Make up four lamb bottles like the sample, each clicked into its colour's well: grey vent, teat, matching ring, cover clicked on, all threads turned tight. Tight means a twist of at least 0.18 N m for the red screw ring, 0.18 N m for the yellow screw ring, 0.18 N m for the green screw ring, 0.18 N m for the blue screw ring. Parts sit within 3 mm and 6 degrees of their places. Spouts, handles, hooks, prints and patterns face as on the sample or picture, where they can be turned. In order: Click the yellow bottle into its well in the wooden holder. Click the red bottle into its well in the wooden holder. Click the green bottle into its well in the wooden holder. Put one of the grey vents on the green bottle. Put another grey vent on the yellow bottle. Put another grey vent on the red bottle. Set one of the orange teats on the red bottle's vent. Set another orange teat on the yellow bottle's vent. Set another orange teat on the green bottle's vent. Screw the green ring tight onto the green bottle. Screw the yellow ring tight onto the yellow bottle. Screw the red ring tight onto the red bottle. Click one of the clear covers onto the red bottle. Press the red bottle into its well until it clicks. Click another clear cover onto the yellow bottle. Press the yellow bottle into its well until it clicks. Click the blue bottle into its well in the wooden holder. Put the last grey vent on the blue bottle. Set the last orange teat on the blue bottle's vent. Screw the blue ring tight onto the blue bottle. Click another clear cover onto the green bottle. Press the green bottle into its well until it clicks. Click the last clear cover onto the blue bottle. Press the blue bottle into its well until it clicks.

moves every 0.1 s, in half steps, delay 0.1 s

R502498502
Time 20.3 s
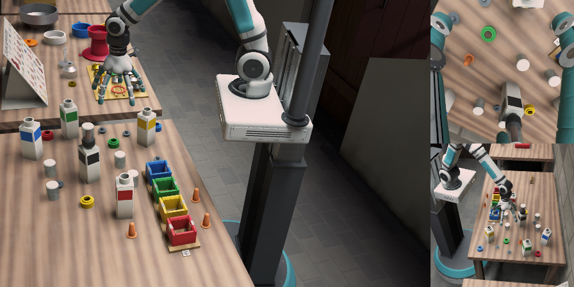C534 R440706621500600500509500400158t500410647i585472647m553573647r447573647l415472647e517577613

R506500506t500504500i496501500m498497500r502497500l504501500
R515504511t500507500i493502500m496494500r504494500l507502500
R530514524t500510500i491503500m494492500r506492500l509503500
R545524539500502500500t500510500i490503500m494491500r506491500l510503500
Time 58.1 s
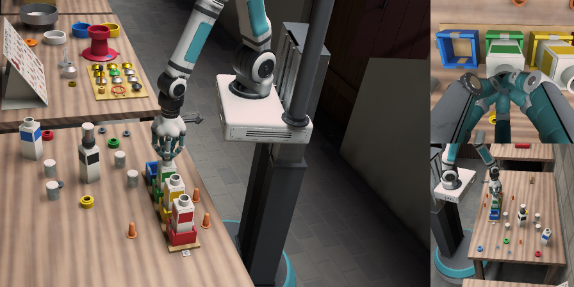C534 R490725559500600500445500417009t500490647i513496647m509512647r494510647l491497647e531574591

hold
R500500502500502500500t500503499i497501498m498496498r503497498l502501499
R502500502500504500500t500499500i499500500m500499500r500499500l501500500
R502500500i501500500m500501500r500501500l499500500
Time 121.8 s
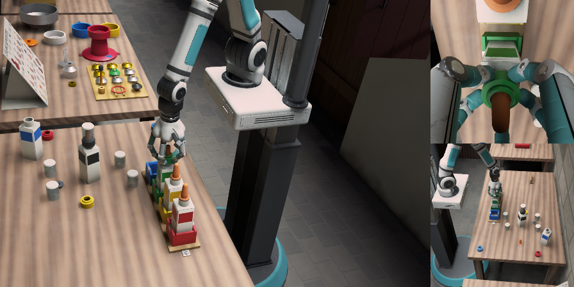C534 R490727559500600500436500577037t500473646i524491646m515520646r484522646l473491646e524577599

R499504504500604500500
R501504504500604500500
R501504504500602500500
R501504504500598500500
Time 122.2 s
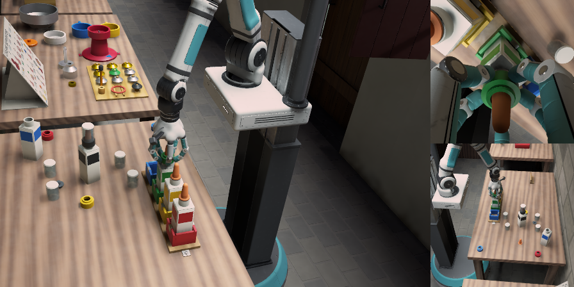C534 R490727559500600500508500600037t500473646i524492646m515520646r484522646l473491646e524577599

R501504504500584500500
R502504502500564500500
R500504502500534500500
hold
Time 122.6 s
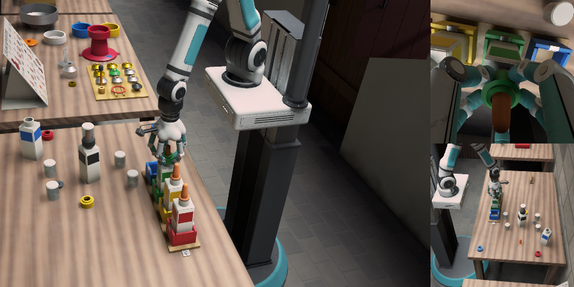C534 R490727559500600500544500590037t500473646i524492646m515520646r484522646l473491646e524577599

hold
R500504502500502500500t500510496i489504495m491489494r507487494l514504494
R500504502500504500500t500502499i497501499m498497499r502497499l503501499
R500506502500504500500t500499500i501500500m501500500r500501500l499500500
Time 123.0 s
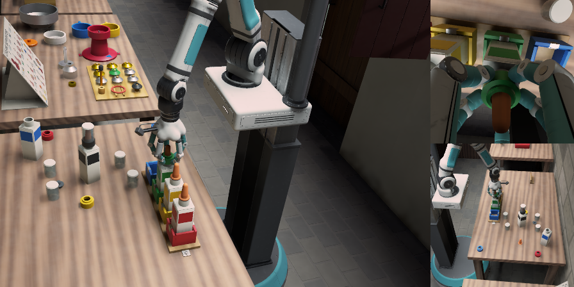C534 R490727559500600500546500589038t500472646i525492646m515521646r484522646l472491646e524577599

hold
R500508502500496500500t500499500i501500500m500501500r499500500
R502506502500488500500t500499500m500501500r499500500l499500500
R502502502500466500500t500497500i502499500m501502500r498501500l498499500
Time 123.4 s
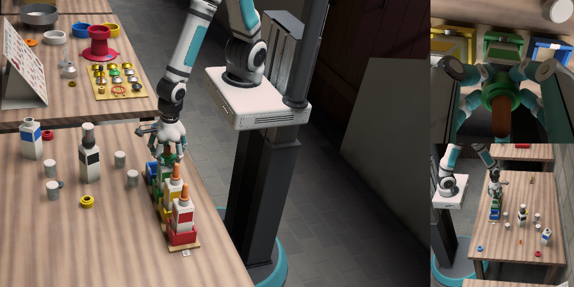C534 R490729559500600500543500590042t500471646i526491646m517522646r483524647l471491646e523578598

R500500502500444502500i502499500l497499500
R500498502500422502500l499499500
R502496502500404500500t500501500
R502496502500396500500t500500501i502499500m501502500r500501500
